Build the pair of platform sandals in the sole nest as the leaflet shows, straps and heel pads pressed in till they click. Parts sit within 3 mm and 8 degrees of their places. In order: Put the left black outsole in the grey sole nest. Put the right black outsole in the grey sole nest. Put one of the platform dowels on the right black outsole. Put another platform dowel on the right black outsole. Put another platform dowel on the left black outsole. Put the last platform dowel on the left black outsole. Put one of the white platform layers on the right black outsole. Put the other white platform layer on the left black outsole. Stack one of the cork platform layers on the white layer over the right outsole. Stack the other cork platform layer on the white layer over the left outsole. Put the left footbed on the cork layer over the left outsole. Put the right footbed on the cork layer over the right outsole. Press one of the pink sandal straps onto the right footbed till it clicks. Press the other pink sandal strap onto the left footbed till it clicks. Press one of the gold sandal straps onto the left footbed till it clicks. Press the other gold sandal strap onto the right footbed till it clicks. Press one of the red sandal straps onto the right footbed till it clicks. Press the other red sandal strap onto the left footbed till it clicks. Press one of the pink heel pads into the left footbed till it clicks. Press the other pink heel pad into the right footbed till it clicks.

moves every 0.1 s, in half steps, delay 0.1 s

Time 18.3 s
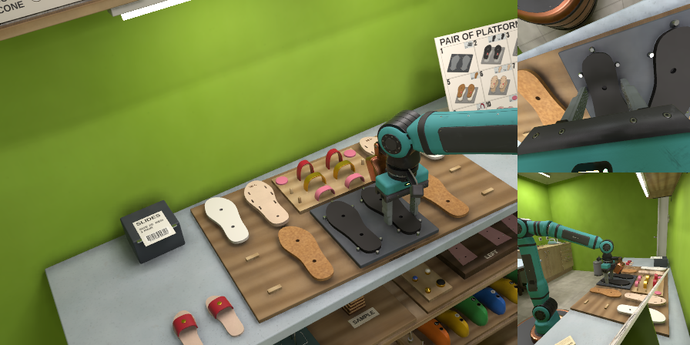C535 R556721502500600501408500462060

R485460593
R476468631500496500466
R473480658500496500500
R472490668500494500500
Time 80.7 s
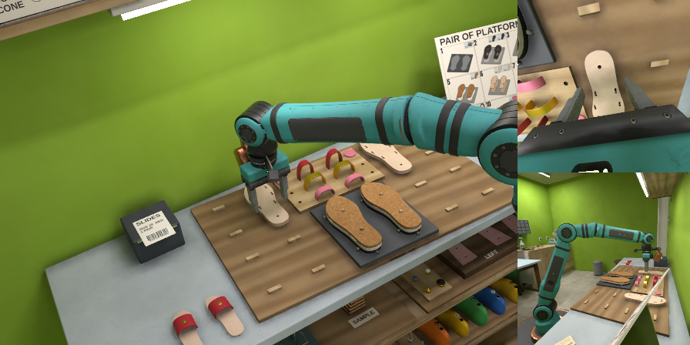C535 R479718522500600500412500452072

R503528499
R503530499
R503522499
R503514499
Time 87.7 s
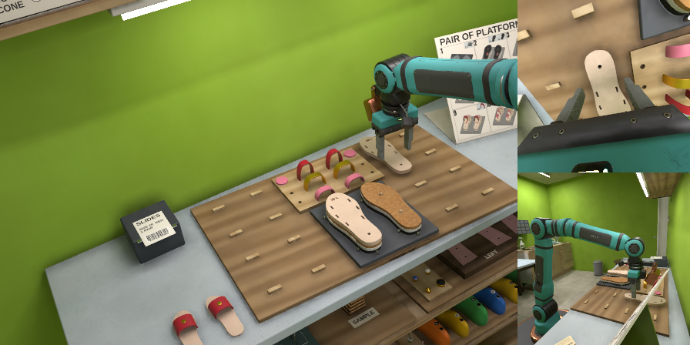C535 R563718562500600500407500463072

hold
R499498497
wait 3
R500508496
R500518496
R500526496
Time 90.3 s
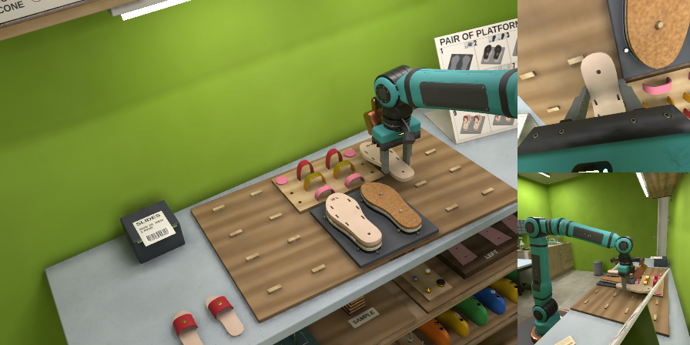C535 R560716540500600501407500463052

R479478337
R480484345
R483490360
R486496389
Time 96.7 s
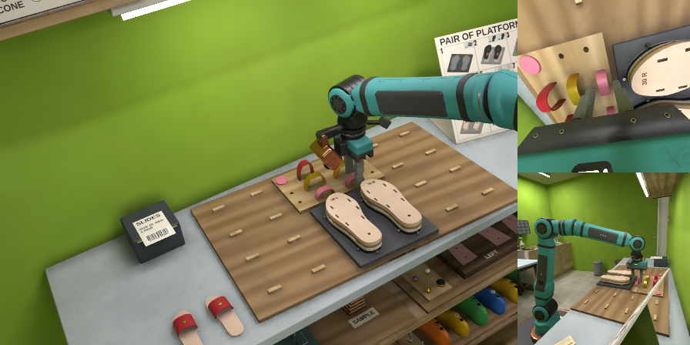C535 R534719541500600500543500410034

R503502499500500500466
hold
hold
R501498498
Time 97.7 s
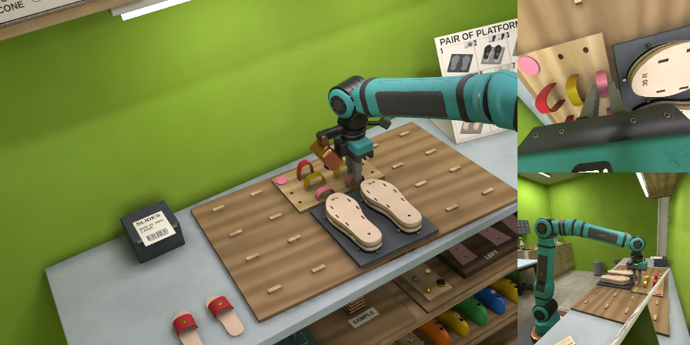C535 R534718541500600500543500410017

R525420456
R545420424
R555440402
R553472406500498500500
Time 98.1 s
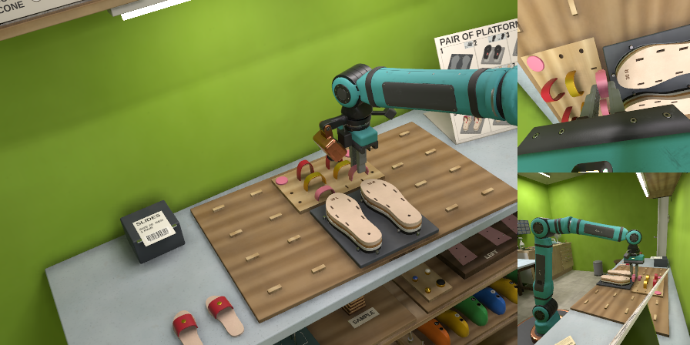C535 R537708536500600500543500410017

R541498427
R525510457
R512512479
hold
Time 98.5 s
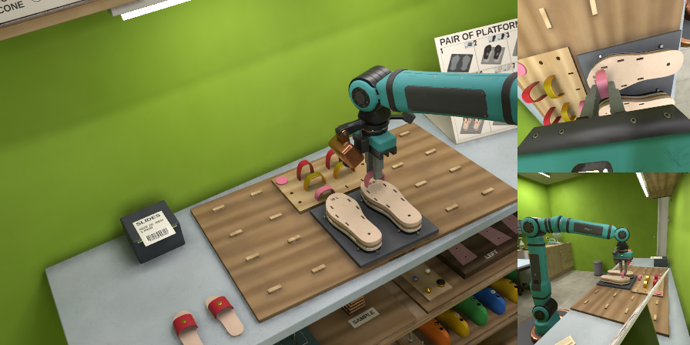C535 R544705523500600500543500410017

hold
hold
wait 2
R501502498
R501506498499500502500
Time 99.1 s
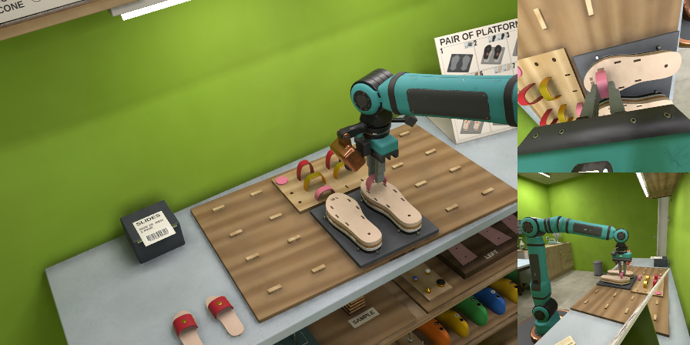C535 R545706522500600500543500410017

R501510498
R502514501
R502516501
R503520499
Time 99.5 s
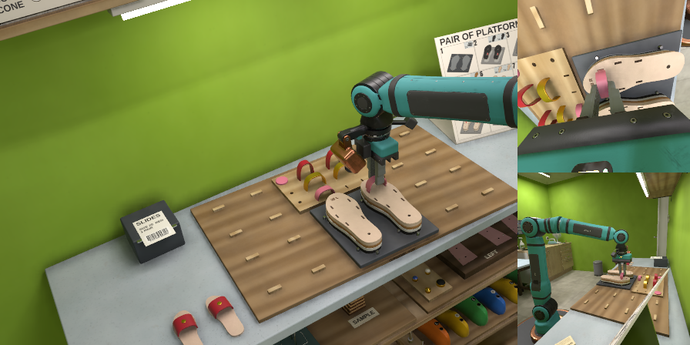C535 R545709522500600500543500410017

R501520498
R501518498
R501520498
R501518498500500500500
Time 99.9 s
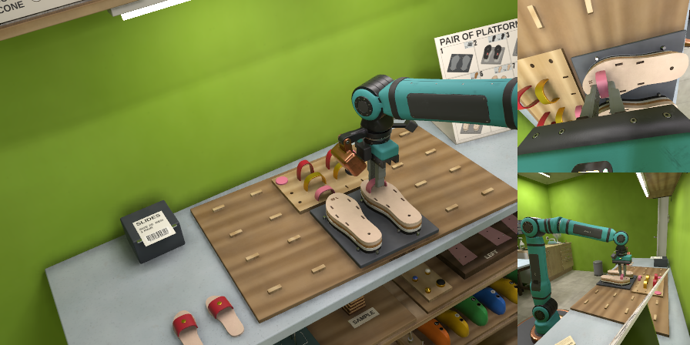C535 R545710522499600500543500410017

R503506499
R503496499
R503494499
R503492499
R503492499
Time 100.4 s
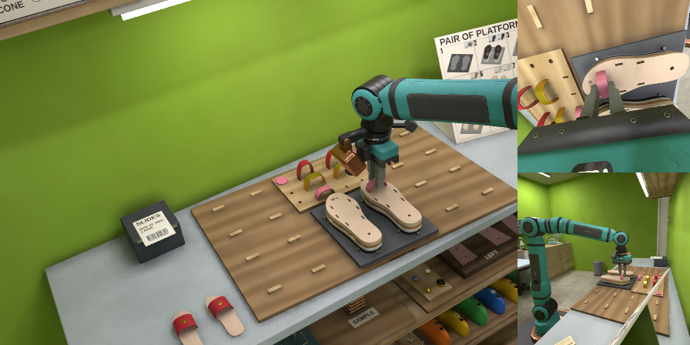C535 R545710522500600500543500410017

hold
hold
hold
R501500498
R501504498
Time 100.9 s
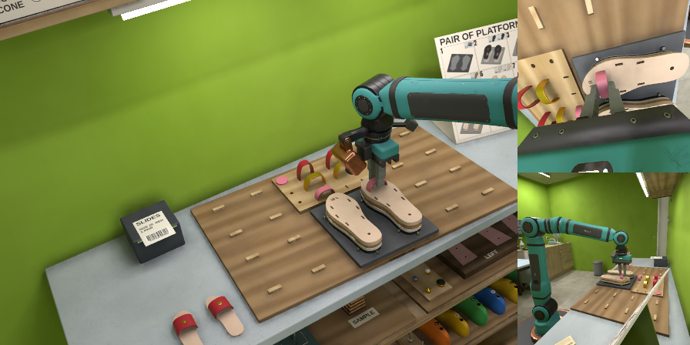C535 R545710522499600500543500410017

hold
R501502498500500500510
R501500498500500500507
hold
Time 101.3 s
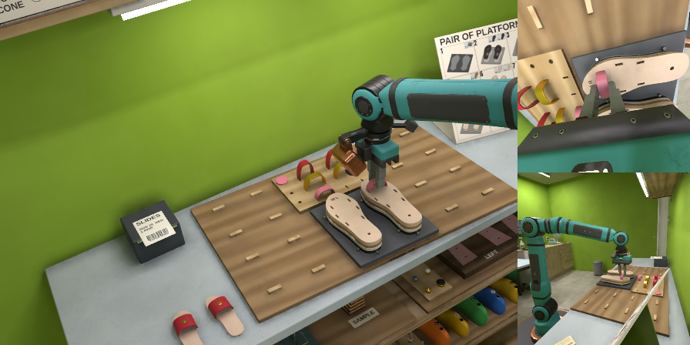C535 R545710522500600500543500410027

hold
R501496498
R501484498
R501472498
R503466499
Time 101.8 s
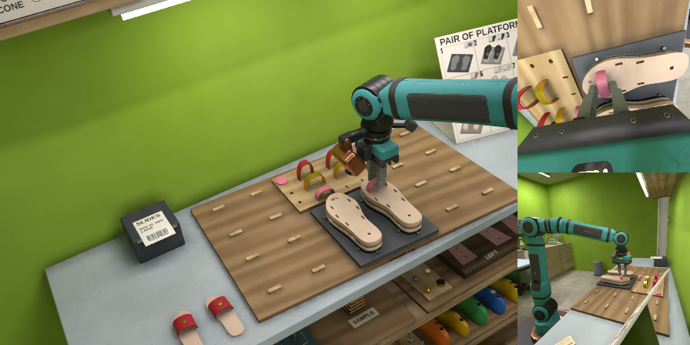C535 R545710522500600500543500410024

R500468500
R484476506
R462486510500500500510
R428500521
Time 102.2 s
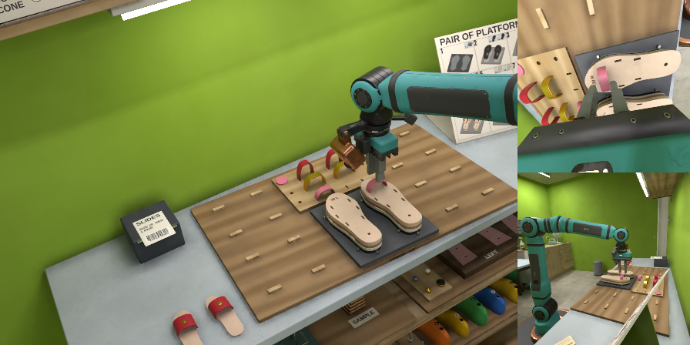C535 R544705523499600500543500410024

R398512528
R382526534
R380534533
R396538528
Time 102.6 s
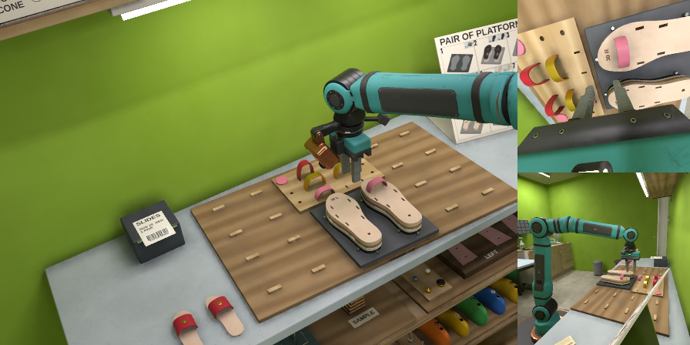C535 R528707527500600500543500410034

R416536522
R446528516
R472518509
R489508504
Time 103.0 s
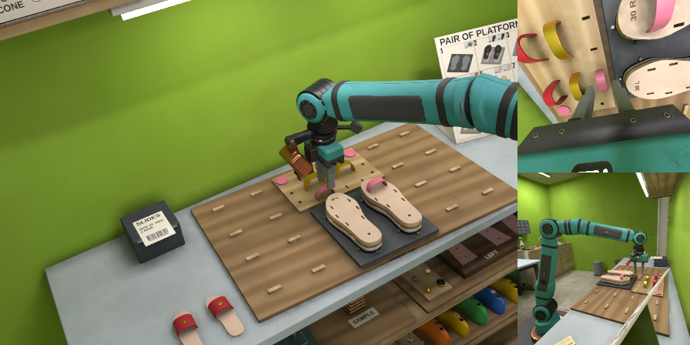C535 R514713531500600500543500410034

R497502501500502500500
hold
hold
hold
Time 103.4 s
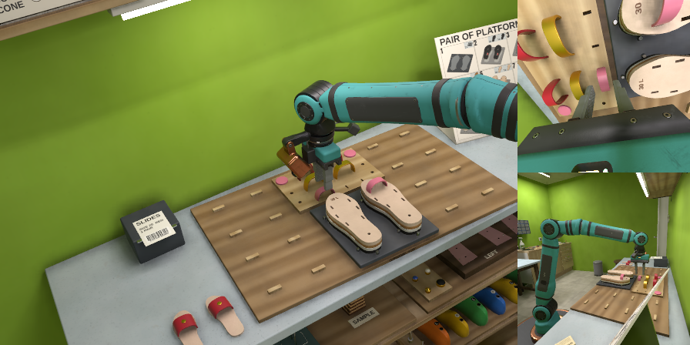C535 R513714532500600500543500410034

R503506499
R504516497
R503524499
R501524498
R501520498
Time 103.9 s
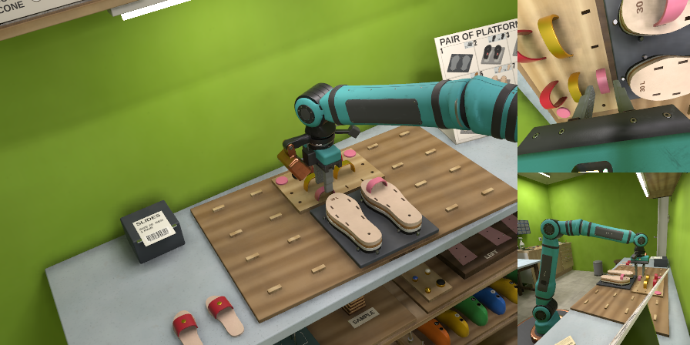C535 R514717531500600500543500410034

R501514498
hold
R503502499502500501466
hold
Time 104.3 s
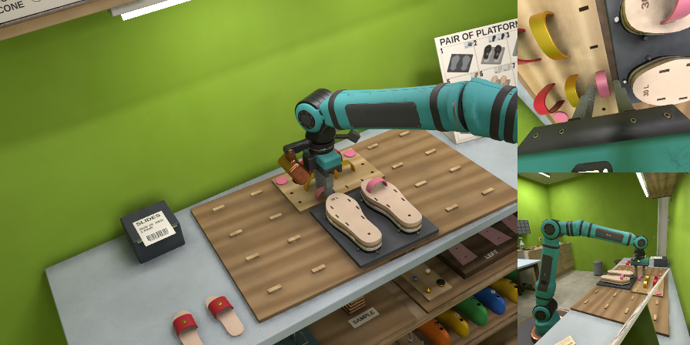C535 R513720531500600500543500410034

hold
hold
R500496500
R500492500
R500486500
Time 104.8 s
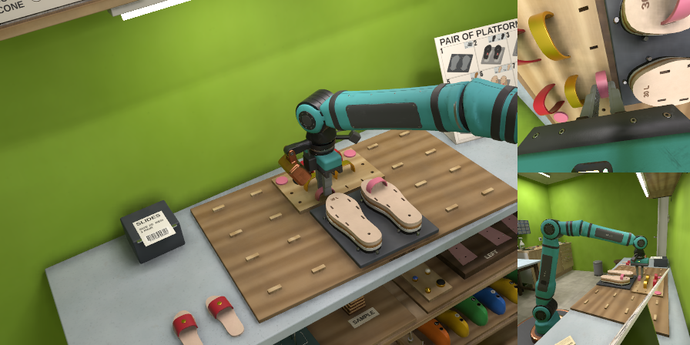C535 R514720531500600501543501410017

R501478498
R504466495
R511440476
R520418452
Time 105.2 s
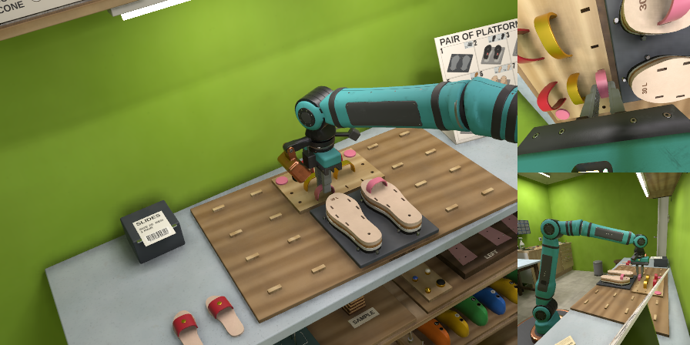C535 R513717531500600501543501410017

R532418418
R540440395
R538472401498502499500
R532498422
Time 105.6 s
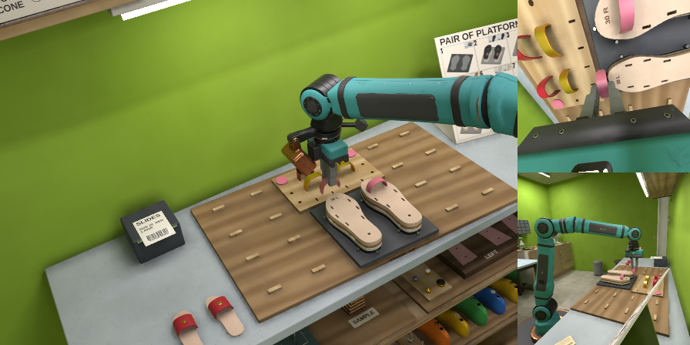C535 R517705521500600501543501410017

R519510454
R510512478
hold
hold
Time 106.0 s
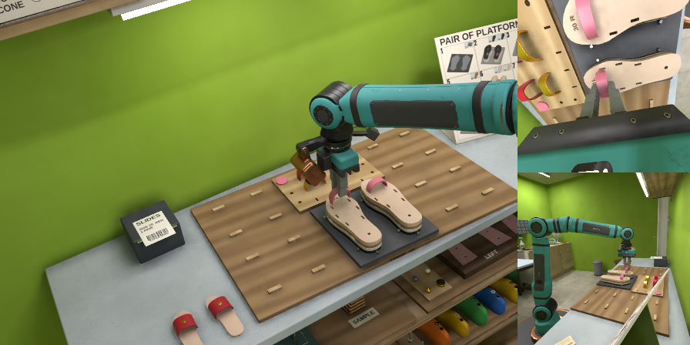C535 R521706511500600500542500409017

hold
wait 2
R501502498499500502500
R501506498
R501510498
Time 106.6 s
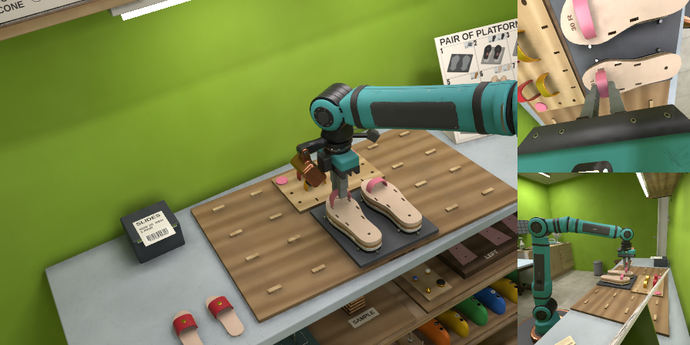C535 R521707511500600500542500409017

R503514499
R503518499
R503520499
R500520500
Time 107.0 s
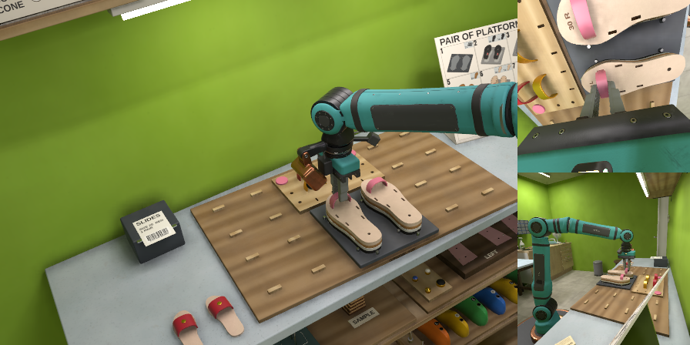C535 R521709511499600500542500409017

R500520500
R500520500
R500518500
R500506500
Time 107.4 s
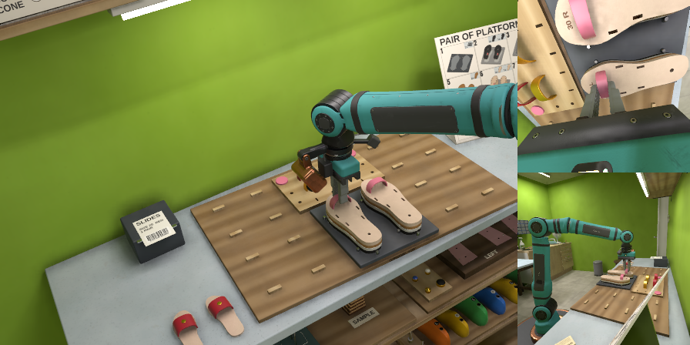C535 R521710511499600500542500409017

R500496500
R500494500
R500492500
hold
hold
